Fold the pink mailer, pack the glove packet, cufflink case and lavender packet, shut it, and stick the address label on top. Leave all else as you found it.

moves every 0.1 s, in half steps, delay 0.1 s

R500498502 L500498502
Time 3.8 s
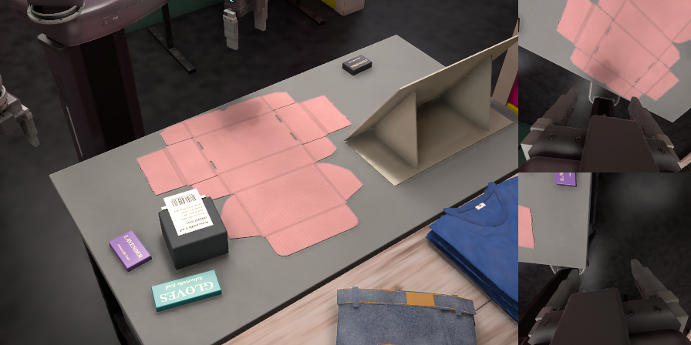C545 R372707471500600500437500422094e376590507 L492693557501600500437500422094e466583596

B500504495
B502513484
B504524468
B506536454
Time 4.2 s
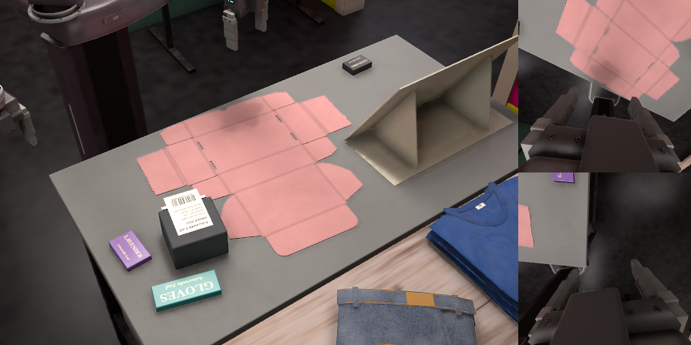C545 R368708475500600501433501425094e375590512 L493693556501600500433501425094e469583596

R505494509 L505500509 B507545443
B508551434
B509553430
B510553431
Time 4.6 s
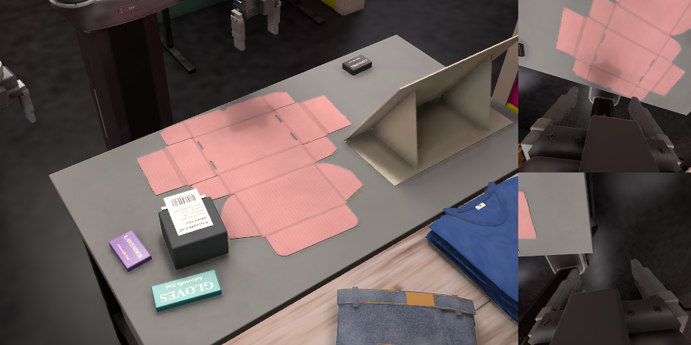C545 R362707499500600500421500439094e374590532 L499693554501600499421500439094e483583597

B509550436
B507543444
B505534455
B504523470
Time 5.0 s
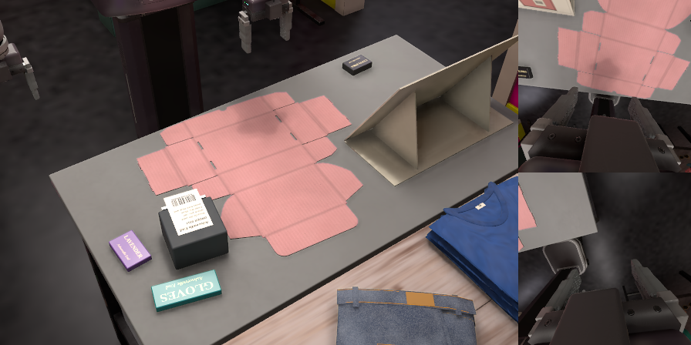C545 R359707519500600500411500454094e376590550 L504693550500600499411500454094e495583595

B502511486
hold
hold
hold
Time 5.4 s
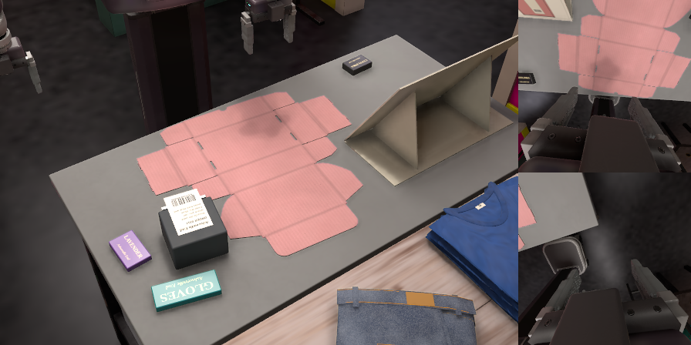C545 R359707521500600500410500456094e377590552 L504693549500600499410500456094e497583594

hold
hold
hold
hold
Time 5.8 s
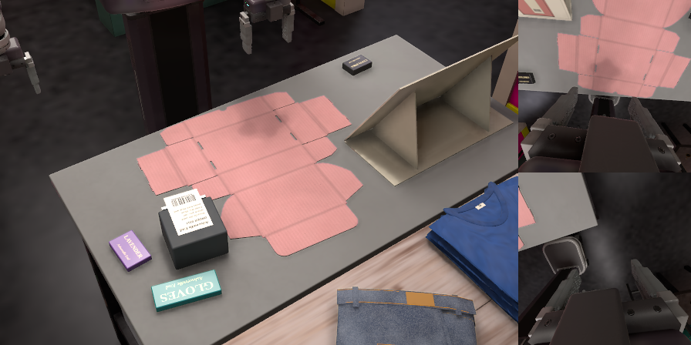C545 R359707521500600501410500456094e377590552 L504693549500600499410500456094e496583594

hold
R545516512500504500500 L506524519498502500500
R592536523500508500497 L515552534496504500497
R612542527500508500500 L520562540494504499500
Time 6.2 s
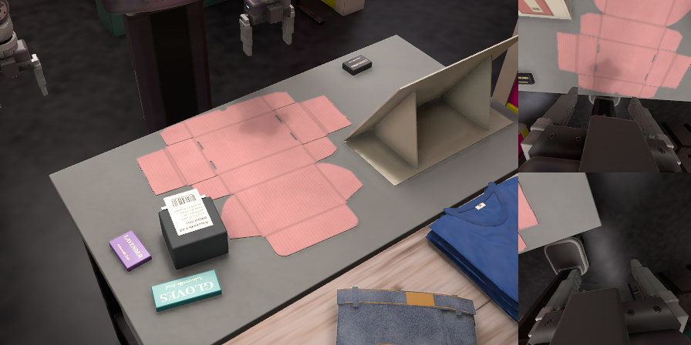C545 R368711523500600501409500459091e381591550 L505698552501600498410500457091e498585593

R612542527500506500497 L520562540494504499497
R610542527 L516560540494504497500
R608542526498500498497 L514560540496502498496
R610544527498496498500 L514560540496502498500
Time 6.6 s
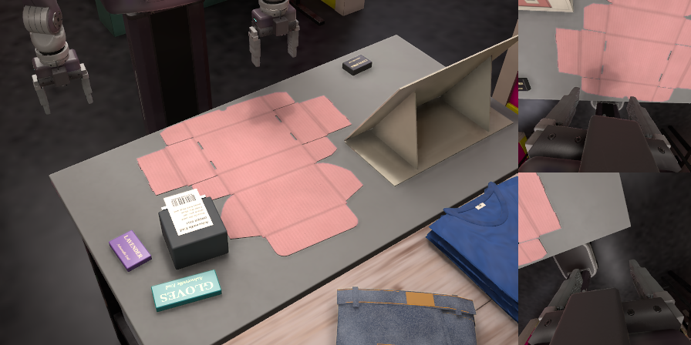C545 R388719528499600501408500461085e391594545 L508711559501600495409499460084e500589591

R610542527496494498496 L516560540494502497497
R608540526494492499500 L516560538494502497500
R606540526494492499497 L516558538496502498497
R608540522493494493500 L516558538494498499500
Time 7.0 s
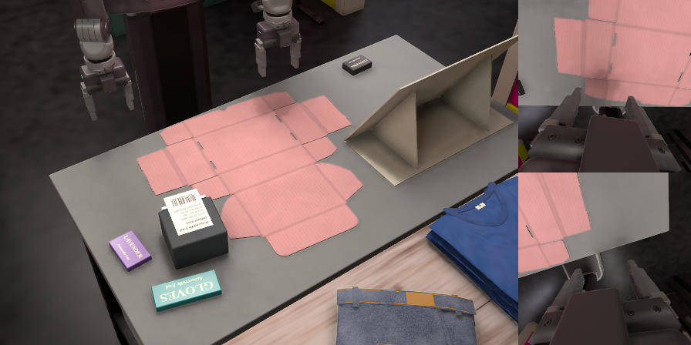C545 R414730534499600498410498456078e414603540 L512726568503600491408499461078e506600585

R610542525491494487494 L516558538492496501494
R612544527490498481500 L516558538491492505500
R608542526492502477500 L515556536491488507500
R573526519496502484500 L508536523493492505500
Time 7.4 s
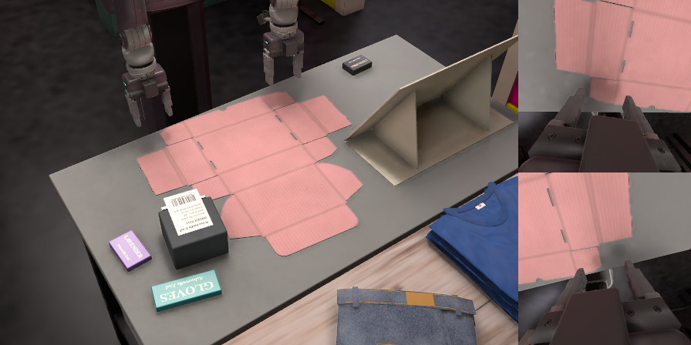C545 R437740539510599492411505455072e433613541 L516739575500599485410493456072e516612582

R527510509499500492500
L498498504
R498498502
R500498502
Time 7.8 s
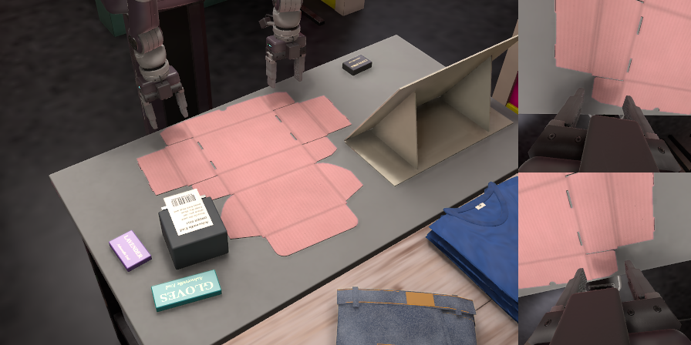C545 R441741540513599491411507455072e435615542 L516741576499599484411492455072e518614582

hold
hold
hold
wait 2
R500526502 L498524502
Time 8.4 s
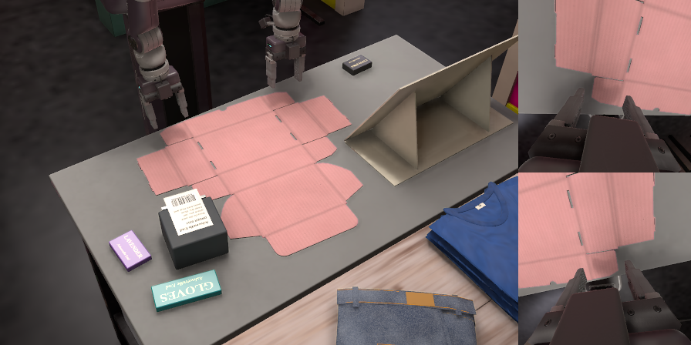C545 R441741540513599491411508455072e435615542 L516741576499599484411492455072e518614582

R502550504 L494550501
R501554506 L494554501
R501548506 L494546501498498498500
R501536506 L494536501
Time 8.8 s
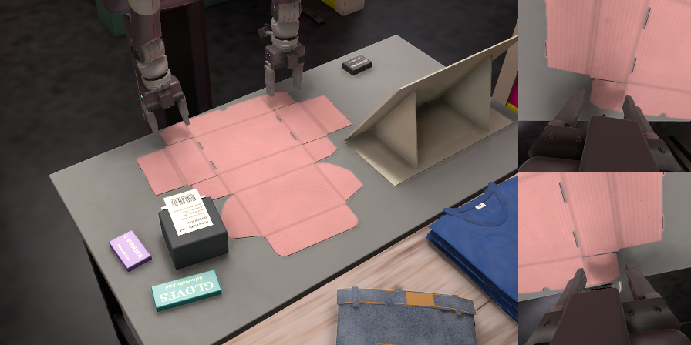C545 R441751540513599491411508455072e438626539 L515750576499599485411492455072e518626579

R504524504 L494526501
R506512505 L494512499
R506504505 L494502497
R511504509 L490500495
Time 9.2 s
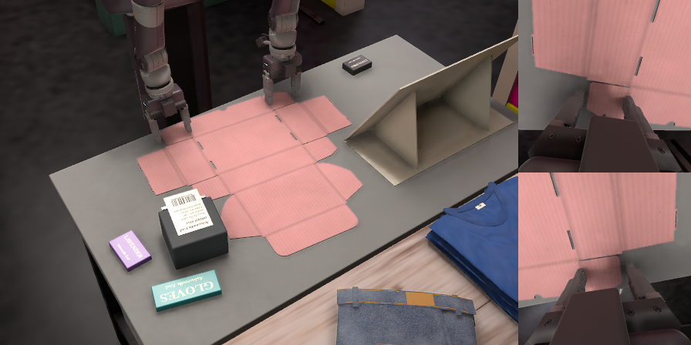C545 R442755541512599491411507455073e439629539 L514755576500599484411493455072e517629577

R517504512 L486500495
R513504509 L490500497
R508502505 L494498499
R508496505 L494494499
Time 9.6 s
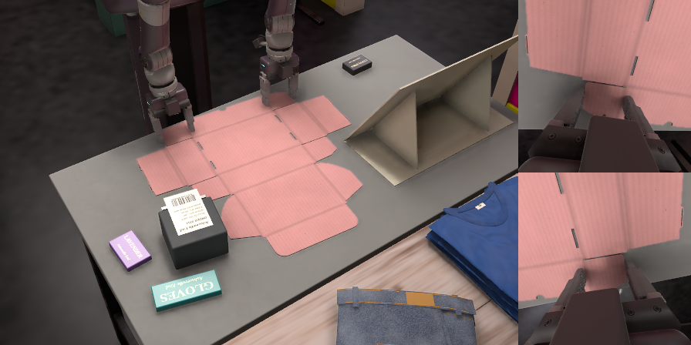C545 R443755542511599490411505455074e442629541 L512755575501599484411494455073e515629576

R508490505 L496488500
R510478505 L494476497
R509466507 L490466495
R513462509 L484462494
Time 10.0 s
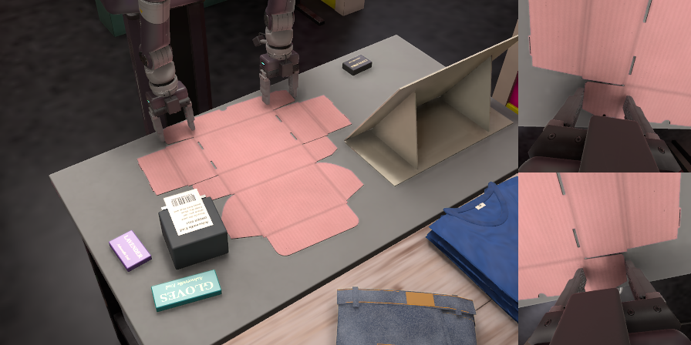C545 R444752542511599490411506455074e442625542 L512752575501599485411494455074e514625577

R519462512 L481464490
R523464512 L477466488
R529466515 L471468485
R534472517 L467472483
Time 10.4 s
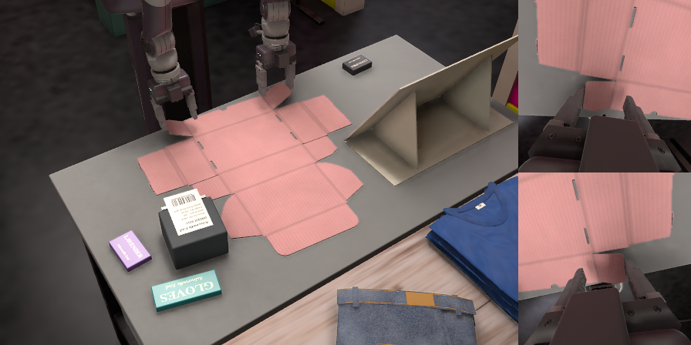C545 R447744544511599490411505455074e444617547 L509744574502599485411495455073e508616578

R536478518 L466478483
R538486520 L464484482
R542490520501500492500 L460490480
R542500522501500490500 L460498480493500507500
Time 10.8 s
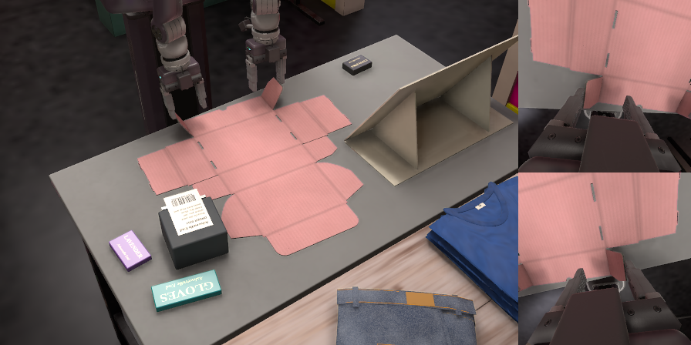C545 R454738547511599490411505455073e449611554 L501738570502599485411495454072e499611578

R542510520501500486481 L460508480491500509481
R538524518504500482500 L464522482489500511500
R533540515504500478465 L469536485487500515474
R525554510506500476500 L477552488486500519500
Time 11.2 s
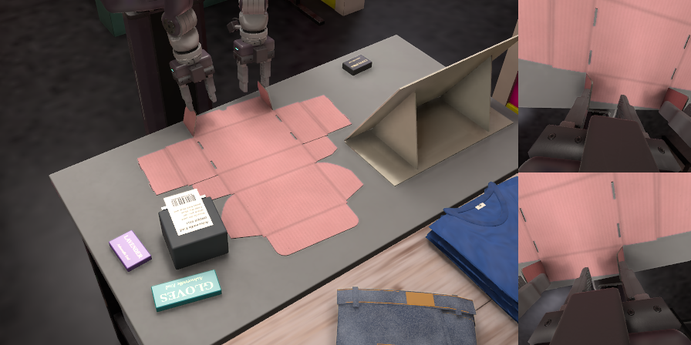C545 R462739552518598491411512455037e453614556 L493738566497598480412488455037e495614576

R520556506506500476480 L483556488484500519481
R515550508504502476500 L485550491484498519500
R509542511504502478500 L486542497487498515500
R497504506499502494500 L497504506494500501500
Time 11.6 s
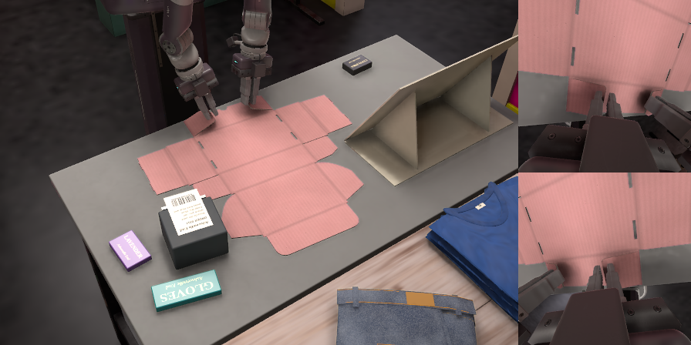C545 R467751553533594494414527457012e453629550 L490750563485594470414473456011e500628572

R486462497491500507504 L509462509501500488504
R477442492489500513500 L519442514504500484500
R469442489489500513512 L529442517504500484514
R460452482483502512500 L540452522498498480500
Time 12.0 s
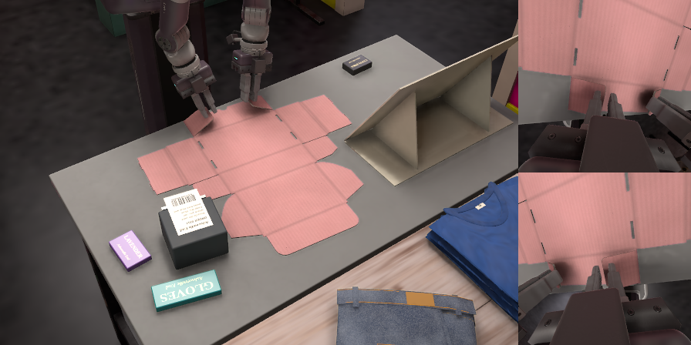C545 R463743552529595489413521456028e451618554 L492743565492595470413479456027e498617576

R452462477473504511516 L548462527493496471516
R444470475465504509500 L553470531487496465500
R444476477461502508500 L553476531484498462500
R461484484473502507500 L534486521488498475500
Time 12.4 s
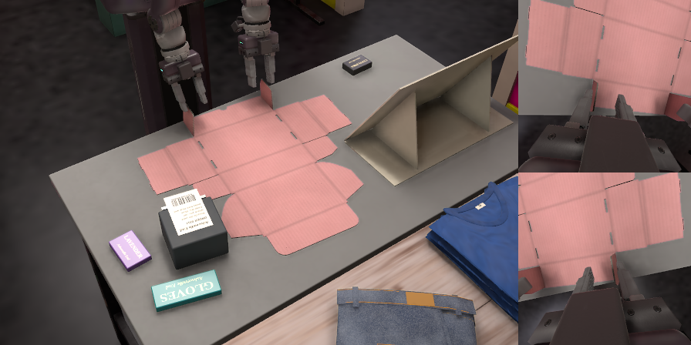C545 R453735547523592469411506455044e449614557 L503735571513592464411494455043e496614580

L513494509
L504498502500500496500
R500500502498500500500
hold
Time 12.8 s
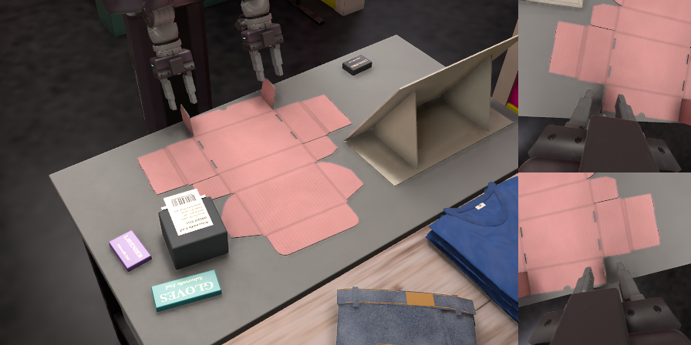C545 R450734545520590462411500455044e450615558 L506734572520590461411500455043e495614580

hold
hold
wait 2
R498498502
hold
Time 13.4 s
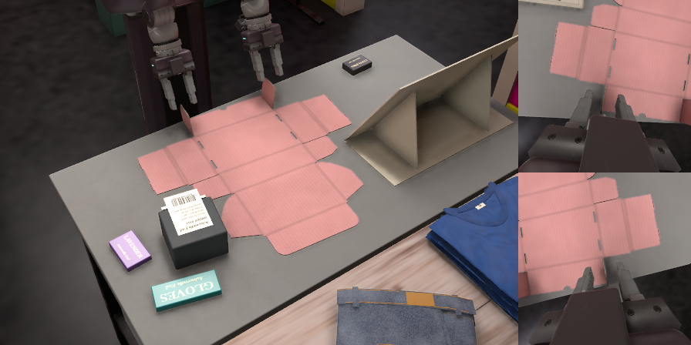C545 R450734545520590461411500455044e450615558 L506734572520590461411500455043e495614580

hold
hold
R500526500498500500500 L500526500498500500500
R502550498496500498495 L502550498496500500495
R502548498496500498500 L502550498496498498500
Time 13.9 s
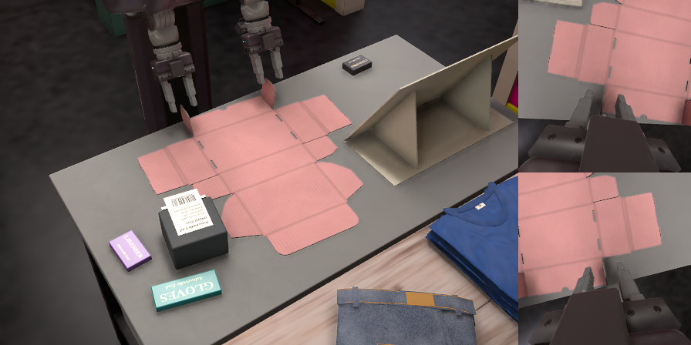C545 R450740545521589460411500455039e452621557 L506739572520589460411500455042e496621578

R504532498496500500496 L500534498496498498493
R506520503 L494520499
R507512507 L490510499
L492504499
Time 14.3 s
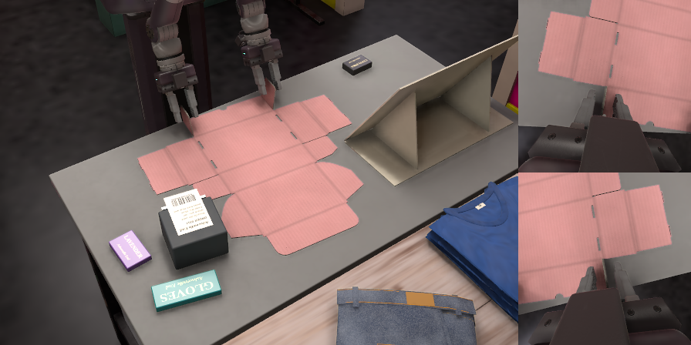C545 R451745545521588458411499455035e454628558 L505745571522588459411500454035e494628576

R502500502 L496500500
hold
R500498502500500498479 L500498500498500500479
hold
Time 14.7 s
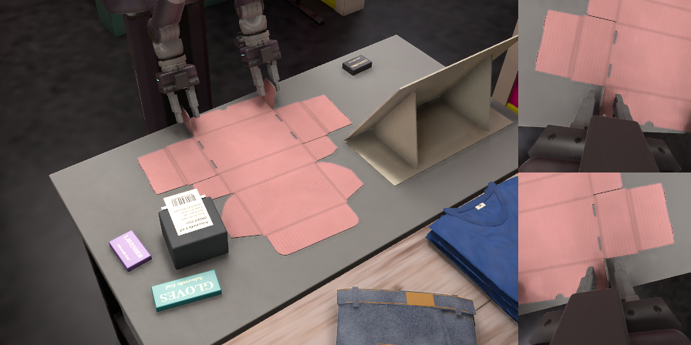C545 R452745545521588458411500455015e454628558 L505745571522588458411500454033e493628576

L500498502500500500500
hold
hold
R500500500500500500486 L498500502500500500486
hold
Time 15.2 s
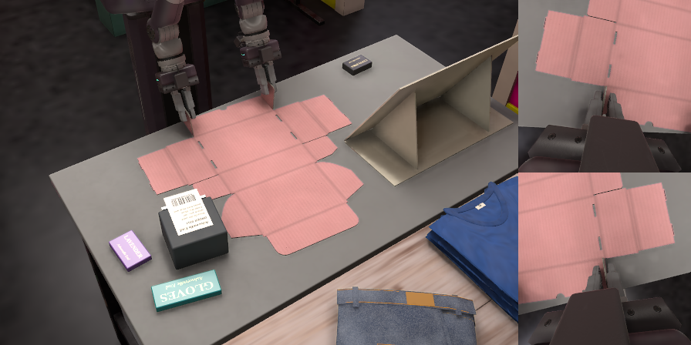C545 R452745545521588458411500455007e454628558 L505745571522588458411500454006e493628576

hold
hold
R500500500502500502500 L500500502502500500500
R502498496513500507500 L502498496513500507500
R503498492525500512500 L505498492525500512500
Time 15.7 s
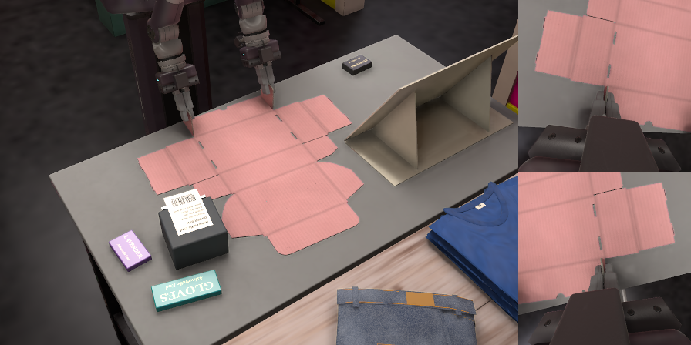C545 R452745545521589460411500454006e454626557 L505745571521589460411500454006e495626576

R505498488531500515500 L505498488531500515500
R506498484535500515500 L505498486533500517500
R508498485535500513500 L508498485532500521500
R508498483533500515500 L508500485532500521500
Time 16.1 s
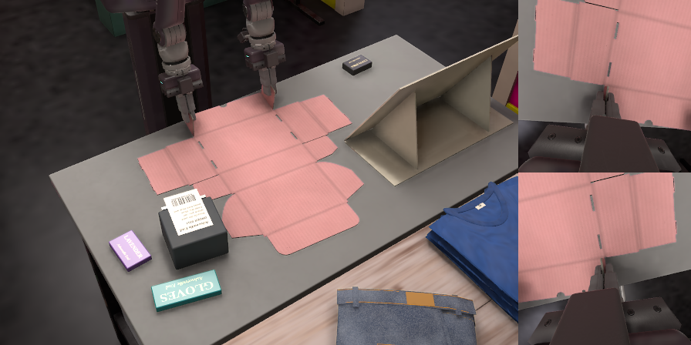C545 R453744543511598482411502454007e449618550 L506744569509598480411499454006e502618576

R506500482530500519500 L509500485533500515500
R506502484528500521500 L509502485533500511500
R505502486528500519500e505508490 L508502485533500513500e519512472
R507504487531500515500 L505504486531500517500
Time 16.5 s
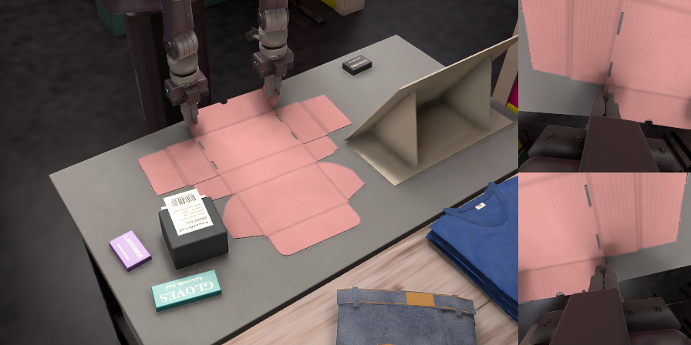C545 R454744540497600505411499454006e448618546 L508743566498600505411501454006e507618573

R507506487531500513500 L503506486531500517500
R507508489529502515500 L503508486529500515500
R505512488527500515500 L505510486525500514500
R505516486523500512500 L507514487521500512500
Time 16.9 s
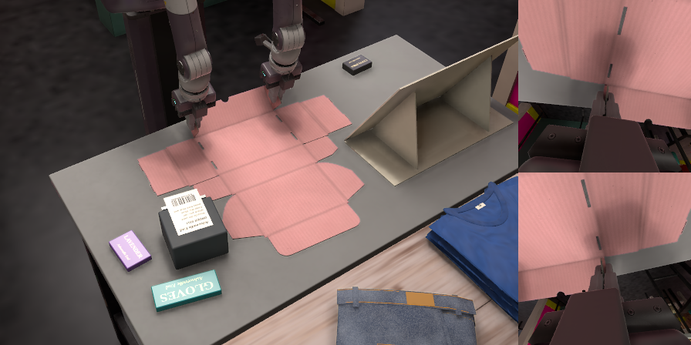C545 R456744537487596526411500455006e449623541 L509744563487596526411500454006e510623569

R508520485512500505500 L508518485512500505500
R508526485 L508524483
R508530483 L508530481
R508534483 L508534483
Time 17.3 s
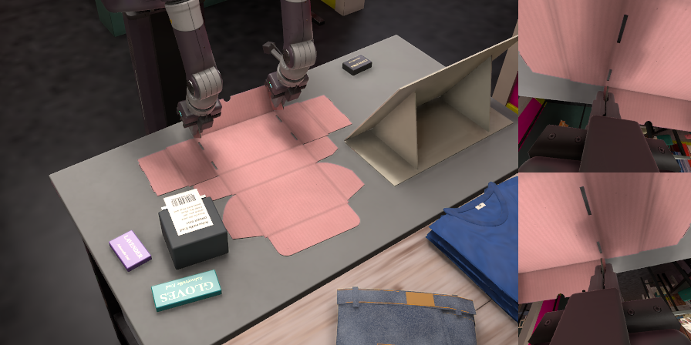C545 R457745534481590538411500454007e450632537 L511745560481591538411500454006e513631567

R507536487496500500500 L507536487
R503538492 L505538492
L498530502
R493522511496500498528 L495520510496500498529
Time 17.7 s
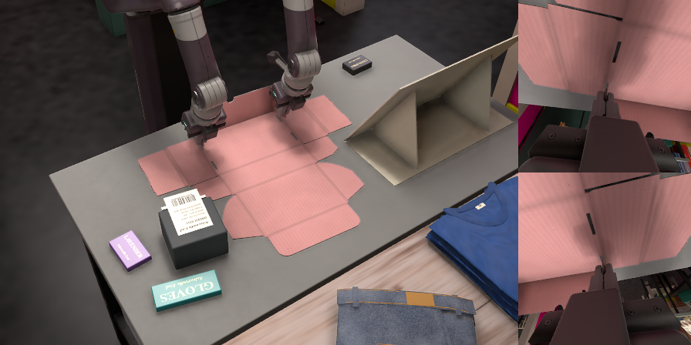C545 R460749529481591538411500455007e450637536 L514749555481591538411500454006e514636566

R497508508
hold
hold
R498492502 L498492502498500500500
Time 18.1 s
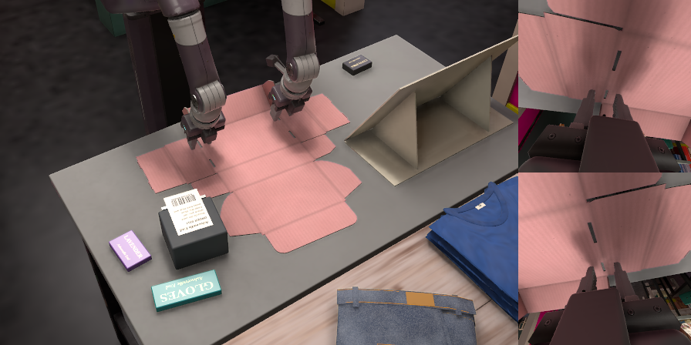C545 R459751530482591537411500455035e450638536 L513751556481591537411500454035e513637566

R493456505 L499456508
R489422507498500500503 L501420512
R484418502496500498500 L508418517496500500500
R475436494492500495506 L518438518492500497508
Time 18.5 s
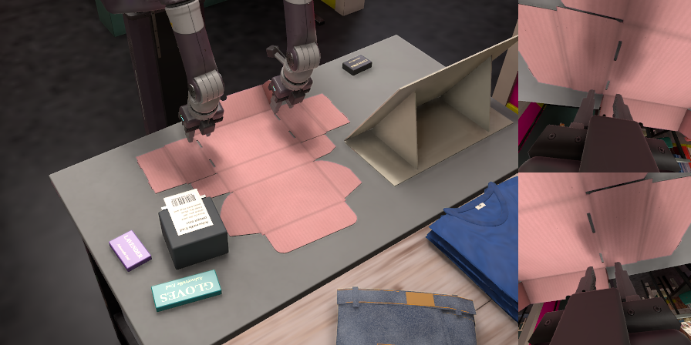C545 R458741531482592535411500454038e448625538 L513740557482592535411500454035e513624569

R464464478487502491500 L537464516484500494500
R455486464481502486508 L555484513476498494516
R446498455478500482500 L569498515471498491500
R444504450474500481512 L575506515469500489512
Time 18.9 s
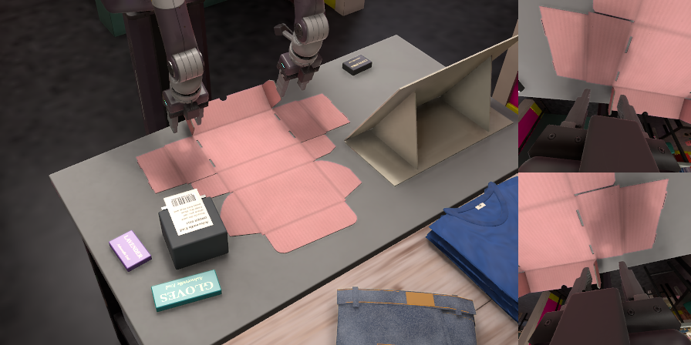C545 R450734525491596525411503455052e438616537 L523734560485596522411496454051e520615576

R443512446472502481500 L577514515469500489500
R441524444474502481524 L577526513469498491525
R453550449481500488500 L567550508479498492500
R468568461488500497500 L552566503491500491500
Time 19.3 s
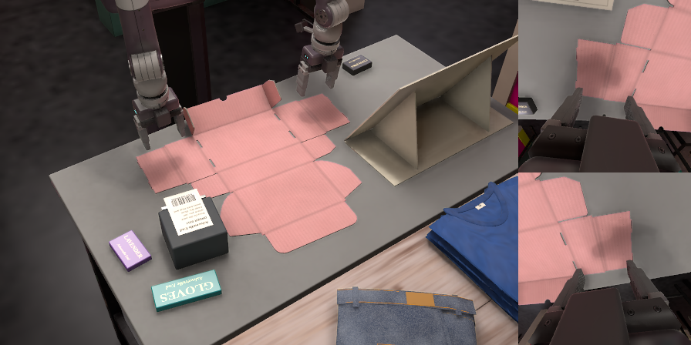C545 R438738513505600507411508455088e426618533 L539738563491600499412492454088e531617583

R484548476 L528548499
R495518493496500500500 L508518499498500498500
hold
hold
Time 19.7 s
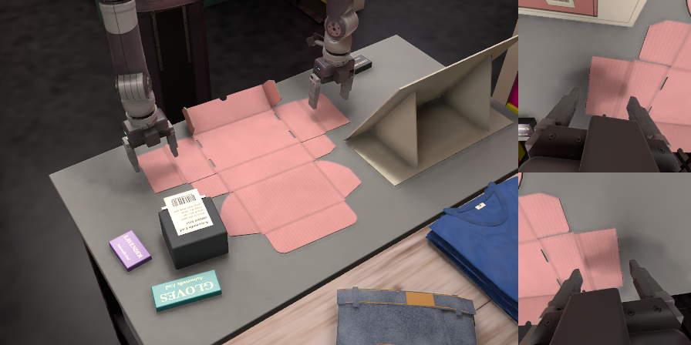C545 R435747508506600503411507455088e424624530 L545747563494600497411493454088e534623583

hold
hold
R500500498
L498500500
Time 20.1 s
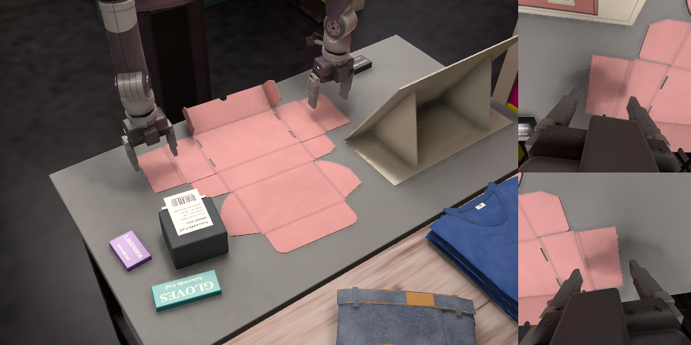C545 R435747509506600503411506455088e424624530 L545747563494600497411494454088e534623583

hold
Re510496481
hold
hold
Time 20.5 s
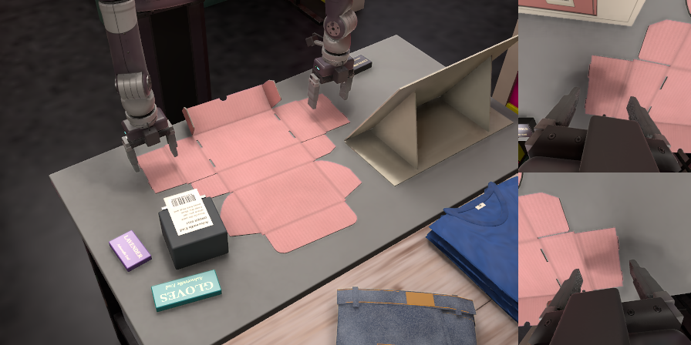C545 R435747509506600503411506455088e425624530 L544747563494600497411494454088e534623583

R501524508502500502500 L495522506504500500500
R501546514504500502500 L491544509506500503500
R503546510 L491544505504500502500
R503532506 L494532501
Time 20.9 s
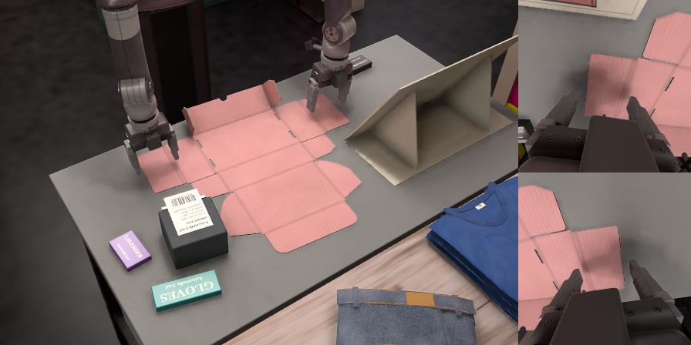C545 R435753510505600505411506455088e426630528 L543753564493600500411494454088e534630581

R504514504 L494516499
R506504505 L492504499
R511504507 L486504497
R515504509 L482504494
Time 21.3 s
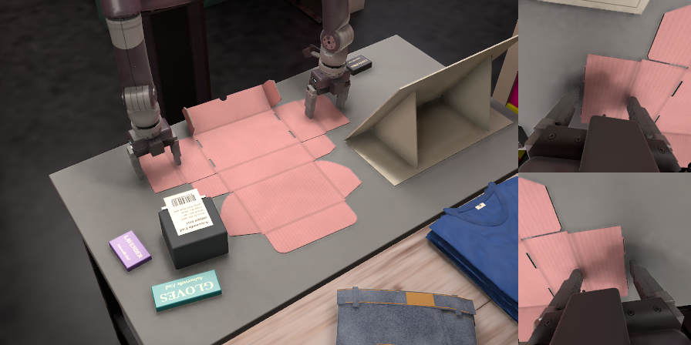C545 R436756511504600503411505455088e428632528 L542755564494600500411495454089e533631580

R513502509 L486502495
hold
R506496505 L494498497
R506490505 L494490497
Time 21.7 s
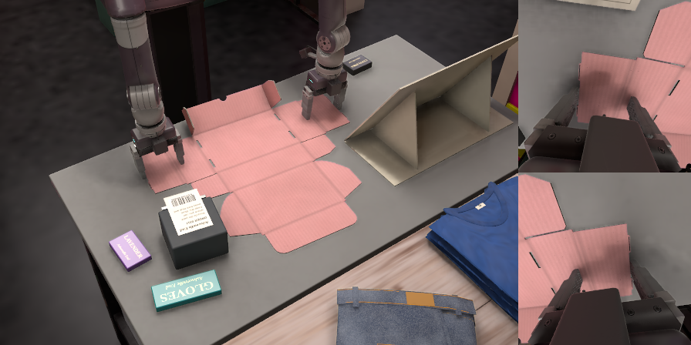C545 R437756511503600503411504455089e429632529 L541756563495600500411495454089e532631579

R508478505 L492478497
R509466507 L490466497
R511462509 L486462497
R515464511 L482464494
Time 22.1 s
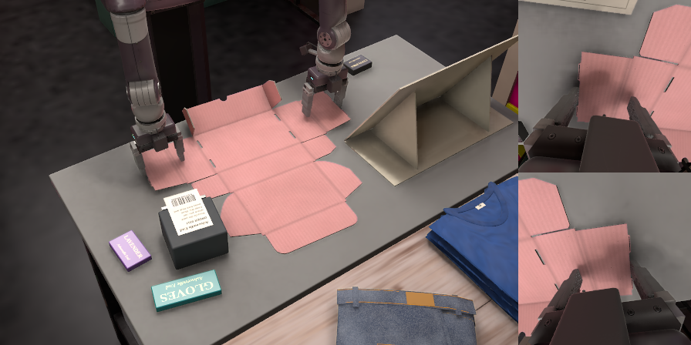C545 R438751512504600503411505455089e429626530 L541751562495600500411495454090e531626580

R519468512 L481468492
R521470512 L477470490
R525472514 L473472489
R523478514 L477480490
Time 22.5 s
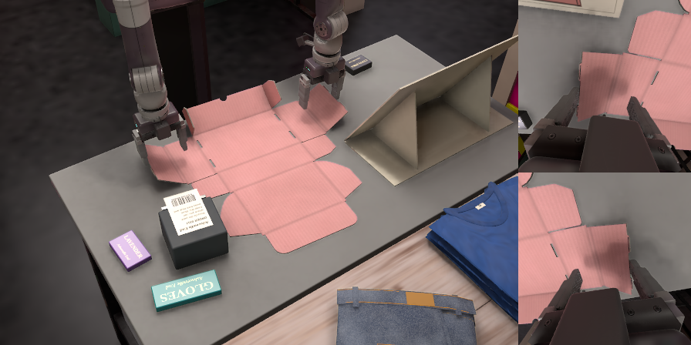C545 R441745513503600503411504455089e430621532 L538744561495600500411495454090e529621580

R502502504 L496504502
R479526492 L517526512
R467538485 L529536517
R465534485 L533534517
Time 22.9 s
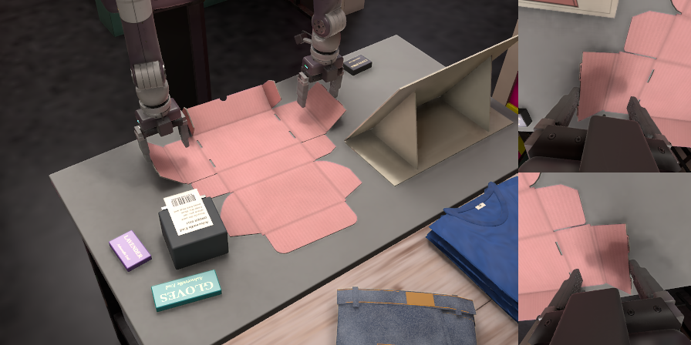C545 R440746513504600504411505455088e429623531 L539745562494600500411495454088e530623580

R471526487 L527526517
R480522494 L517520514
R490524499 L507522507
R498526500 L500528502
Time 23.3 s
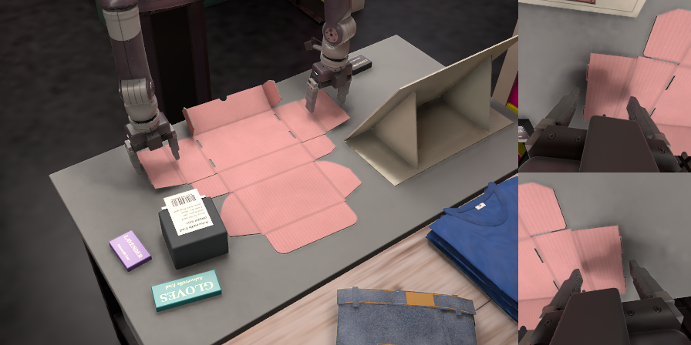C545 R435752510505600505411506455088e425629529 L544751564493600500411494454088e534628582

R500518500 L500518500
hold
hold
L498498502
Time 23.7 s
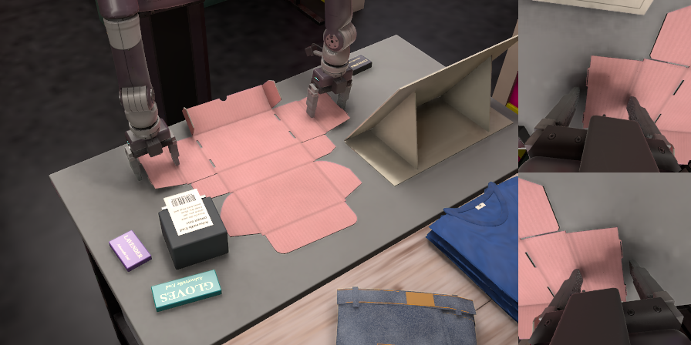C545 R435755510505600505411506455088e426631528 L544755564493600500411494454088e535631581

hold
hold
hold
R498498502
hold
